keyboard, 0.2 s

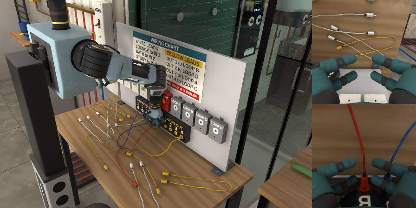R 2 821 1204, 0 100 0, -63 0 78, 24, tips 19 -20 109, 19 20 109, -19 21 109, -19 -20 109. L -335 681 1431, 3 100 2, -63 0 78, 24, tips 19 20 109, 19 -20 109, -19 -20 109, -19 20 109. Base. Camera 884, 0 49 87, 100 -1 0

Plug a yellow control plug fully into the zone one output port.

R> a2 r4 s1
